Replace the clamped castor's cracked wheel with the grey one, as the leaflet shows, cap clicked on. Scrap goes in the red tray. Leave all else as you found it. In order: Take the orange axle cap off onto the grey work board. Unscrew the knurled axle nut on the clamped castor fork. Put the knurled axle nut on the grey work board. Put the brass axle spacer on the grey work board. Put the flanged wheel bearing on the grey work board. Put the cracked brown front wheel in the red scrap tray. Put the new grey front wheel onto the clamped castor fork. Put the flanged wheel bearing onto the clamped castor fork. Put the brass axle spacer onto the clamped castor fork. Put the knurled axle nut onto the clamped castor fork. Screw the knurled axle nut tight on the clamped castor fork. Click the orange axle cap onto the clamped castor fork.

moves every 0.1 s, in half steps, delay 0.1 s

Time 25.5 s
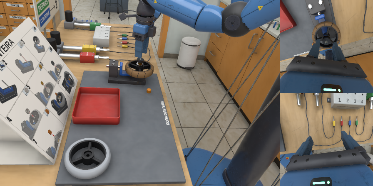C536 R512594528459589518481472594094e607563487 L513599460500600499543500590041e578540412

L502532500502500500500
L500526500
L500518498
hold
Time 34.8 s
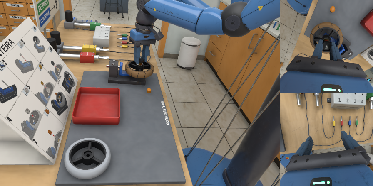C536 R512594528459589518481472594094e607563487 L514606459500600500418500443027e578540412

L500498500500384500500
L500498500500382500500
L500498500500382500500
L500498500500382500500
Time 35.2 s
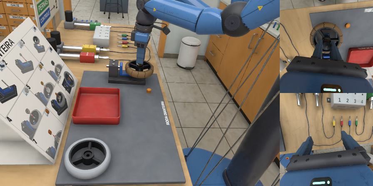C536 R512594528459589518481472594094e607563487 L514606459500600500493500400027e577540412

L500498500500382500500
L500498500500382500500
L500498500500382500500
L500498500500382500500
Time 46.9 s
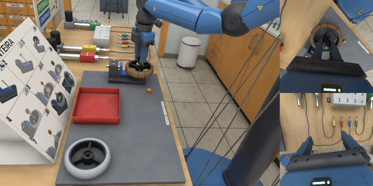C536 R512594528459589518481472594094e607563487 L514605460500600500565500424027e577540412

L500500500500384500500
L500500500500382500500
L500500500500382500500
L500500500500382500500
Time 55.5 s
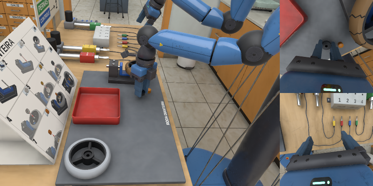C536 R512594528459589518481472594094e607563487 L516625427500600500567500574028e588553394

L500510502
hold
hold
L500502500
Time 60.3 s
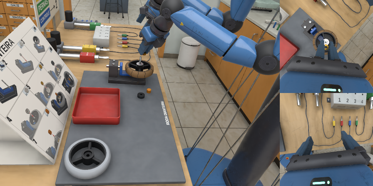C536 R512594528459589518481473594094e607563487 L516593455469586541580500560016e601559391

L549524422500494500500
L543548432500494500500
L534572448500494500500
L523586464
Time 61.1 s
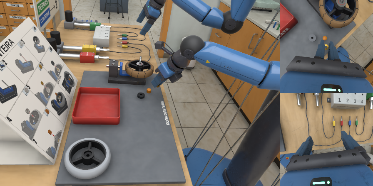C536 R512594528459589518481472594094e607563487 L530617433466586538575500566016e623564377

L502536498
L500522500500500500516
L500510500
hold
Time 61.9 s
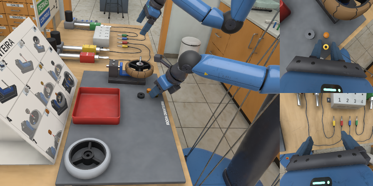C536 R512594528459589518481472594094e607563487 L530627432465586538574500567032e623564377

L500474500
L497444505500502500500
L494418511500504500500
L485408526500506500500
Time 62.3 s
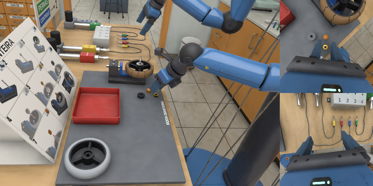C536 R512594528459589518481472594094e607563487 L530618433466586539574500567032e623564377

L474412542500508500512
L464424559500508500500
L454442571500506500500
L448460583500506500500
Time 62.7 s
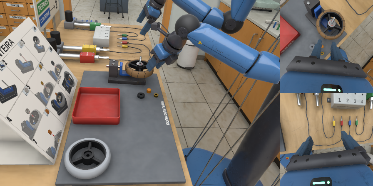C536 R512594528459589518481472594094e607563487 L524600443467585540578500563033e614563382

L448474583500506500500
L459486568500504500500
L471494547500504500500
L485498524
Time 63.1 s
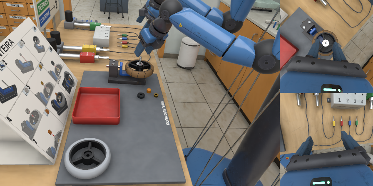C536 R512594528459589518481472594094e607563487 L513595460469586541580500560044e599558392

hold
hold
hold
L500500500
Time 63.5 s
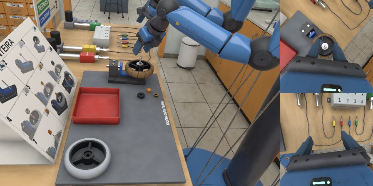C536 R512594528459589518481472594094e607563487 L512595461470586541581500559044e597557395

hold
L500510500
L500528500
L500542500
L502550500
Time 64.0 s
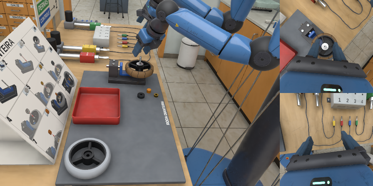C536 R512594528459589518481472594094e607563487 L512598461470586541581500559044e597557394

L502546500
L502534500
L500520500
hold
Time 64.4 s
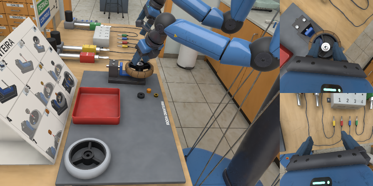C536 R512594528459589518481472594094e607563487 L512608461470586542581500559044e597557394

hold
L500498498500500500460
L500500498500500500460
L500500500500500500460
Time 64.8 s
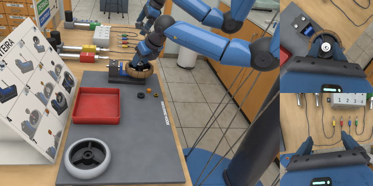C536 R512594528459589518481472594094e607563487 L512609461470586541581500559044e597557394

hold
L502498500500500500467
hold
L500500500
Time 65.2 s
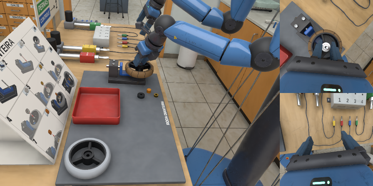C536 R512594528459589518481472594094e607563487 L512609461470586541581500559028e598557394

hold
hold
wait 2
L500484500
L500468500
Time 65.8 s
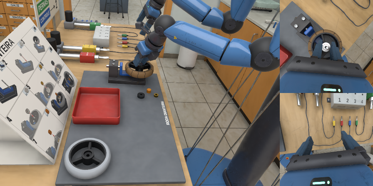C536 R512594528459589518481472594094e607563487 L512608461470586541581500559028e597557394

L500456500
L502450500
L502446500
L503448495
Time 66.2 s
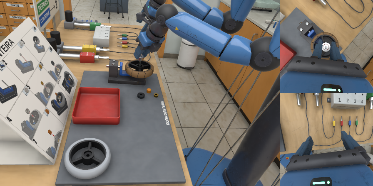C536 R512594528459589518481472594094e607563487 L512599461469586542581500559028e597557394

L510460463500496500500
L521472428500492500500
L529484406500490500500
L531496397500490500500
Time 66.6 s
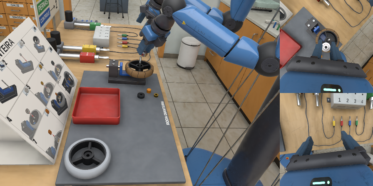C536 R512594528459589518481473594094e607563487 L515590451468586540578500562028e601559390

L531514397500490500500
L528532404500488498500
L524558421500488498500
L518582439500490500500
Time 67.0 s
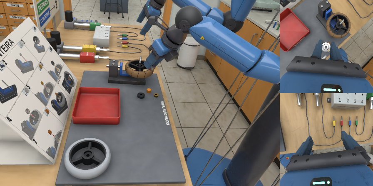C536 R512594527459589518481472594094e607563487 L522595429465586538573499569028e614563381

L513596456498490502500
L508598472498488502500
L505588485500490500500
L503570493500492500500
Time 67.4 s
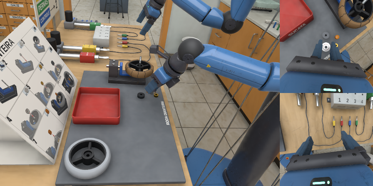C536 R512594528459589518481472594094e607563487 L524616421462586535567500574028e623564377

L500546498
L500526500500498500516
L500510502500500500500
hold
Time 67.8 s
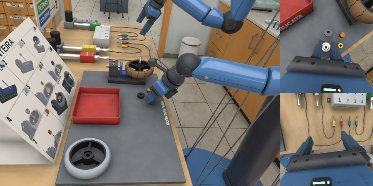C536 R512594528459589518481472594094e607563487 L524625420461586534565500576028e623564377

L502502500
hold
hold
hold
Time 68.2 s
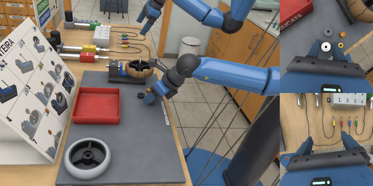C536 R512594528459589518481472594094e607563487 L524625420461586534565500576044e623564377

hold
L500486500
L500470502
L499446506500504500500
L497424513500508500500
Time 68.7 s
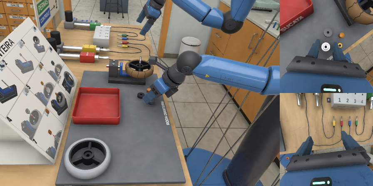C536 R512594528459589518481472594094e607563487 L524622420461586534565500576044e623564376

L492414528500510500500
L487418546500512498500
L481430563500512498500
L476448577500512500500
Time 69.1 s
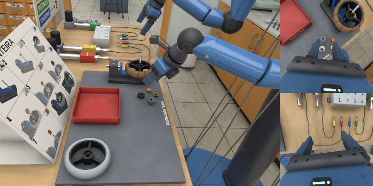C536 R512594528459589518481472594094e607563487 L523605426463586536570500571044e619564378

L473464585500512500500
L473476592500512500500
L473486594502512500500
L474494587502510500500
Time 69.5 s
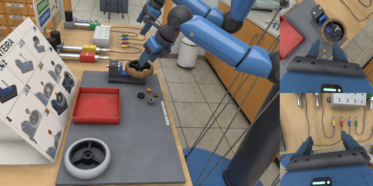C536 R512594528459589518481472594094e607563487 L517596445467586539576500564044e606561386

L478498570500508502500
L486498548500506502500
L493498524
hold
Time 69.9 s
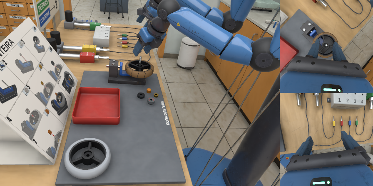C536 R512594528459589518481472594094e607563487 L512595461469586541580500559044e597557394

hold
hold
L500500500
L500508500
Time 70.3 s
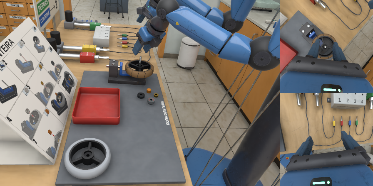C536 R512594528459589518481472594094e607563487 L512595461469586542581500559044e597557395

L500522500
L500534500
L502540500
L502542500
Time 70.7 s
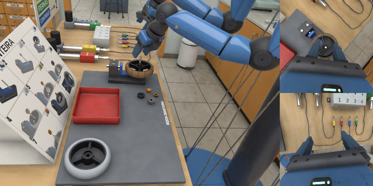C536 R512594528459589518481472594094e607563487 L512600462469586542581500559044e597557394

L500542500
L500536500
L500524500
L502514500
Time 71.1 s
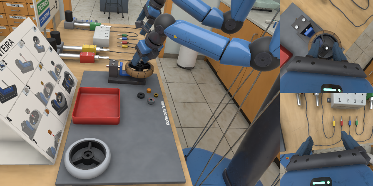C536 R512594528459589518481472594094e607563487 L512609462469586542581500559044e597557394

hold
hold
L500502498500500500460
L500502498500500498460
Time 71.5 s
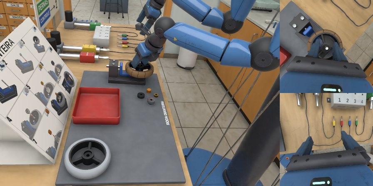C536 R512594528459589518481472594094e607563487 L512610462469585542581500559044e597557394

L500500498500500498460
R500500500
hold
L500502500500500502465
